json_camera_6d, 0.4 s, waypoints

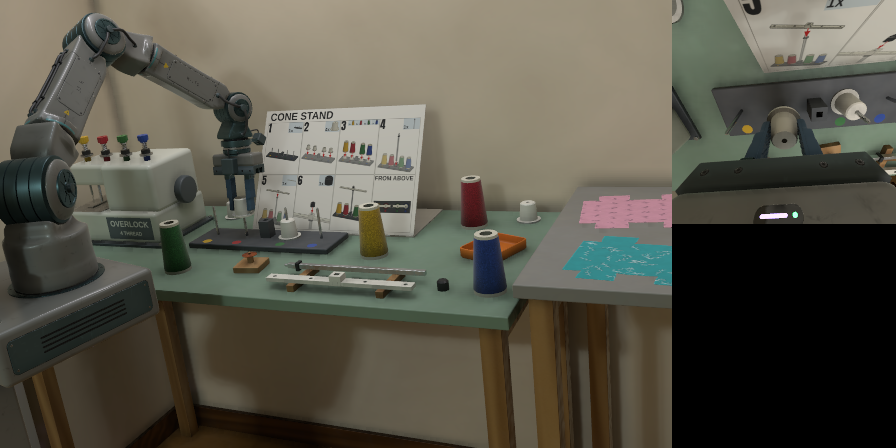R -217 -44 1890, 8 98 18, 89 2 -46, 37. Base. Camera 595, -13 -94 -30
{"arm": {"position": [-0.217, -0.044, 1.890], "rotation": [0.458, -0.197, 0.867, 0.886, 0.018, -0.464], "gripper": 0.037}, "base": [0.000, 0.000, 0.000]}

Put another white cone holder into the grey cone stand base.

{"arm": {"position": [-0.212, -0.002, 1.903], "rotation": [0.458, -0.198, 0.867, 0.886, 0.019, -0.464], "gripper": 0.026}, "base": [0.000, 0.000, 0.000]}
